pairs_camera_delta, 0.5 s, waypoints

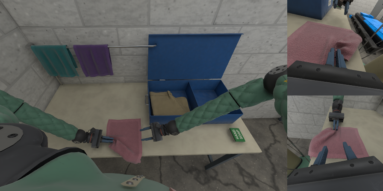R -7 256 788, -90 31 31, -16 -90 41, 50. L -224 311 842, 93 23 30, 1 77 -63, 8. Base. Head 20 49. Camera 859, 0 -65 -76

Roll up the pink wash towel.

R: position x=+0 y=-1 z=+1 rotation rx=+0.0 ry=+0.1 rz=-0.1 | L: position x=-1 y=+0 z=+2 rotation rx=+0.4 ry=-0.8 rz=+0.6 grip=+27 | base forward=+0 left=+0 turn_left=+0.0
